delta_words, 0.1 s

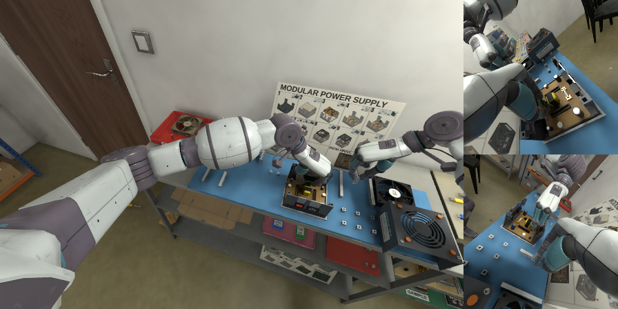R 439 563 408, -1 100 0, -95 -1 32, 0, tips 22 45 153, 24 75 155, 9 56 79. L 279 606 410, 11 99 9, -94 7 32, 12, tips 21 -35 153, 23 -79 155, 9 -55 83. Base. Head 14 48. Camera 1517, 0 75 67, 100 0 0

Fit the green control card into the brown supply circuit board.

R right 0t501508498i501493498m500500500 L down 3 close 12t501495499i501505499m500500500 B500500500
